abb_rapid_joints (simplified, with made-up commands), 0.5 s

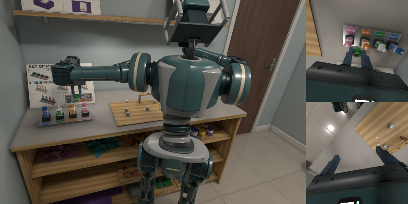R joints 91 14 -79 96 -88 101 -98, 416 3 256, 0 0 -100, 0 100 0, 110. L joints 90 122 -95 101 90 -85 5, 178 625 161, 1 0 -100, -44 90 -1, 25. Torso joints 441. Base. Camera -767 36 663, 89 11 -44, 17 -98 8
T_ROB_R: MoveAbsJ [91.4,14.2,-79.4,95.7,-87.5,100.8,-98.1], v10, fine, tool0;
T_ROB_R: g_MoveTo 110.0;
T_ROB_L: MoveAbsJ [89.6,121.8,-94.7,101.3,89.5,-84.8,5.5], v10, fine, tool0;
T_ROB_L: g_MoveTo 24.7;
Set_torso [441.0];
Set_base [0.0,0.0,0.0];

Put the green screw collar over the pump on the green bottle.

T_ROB_R: MoveAbsJ [91.5,14.1,-79.3,95.6,-87.5,100.8,-98.1], v10, fine, tool0;
T_ROB_L: MoveAbsJ [88.1,120.4,-91.2,83.1,91.4,-87.4,31.3], v200, fine, tool0;
T_ROB_L: g_MoveTo 0.0;
Set_base [0.1,0.1,0.0];
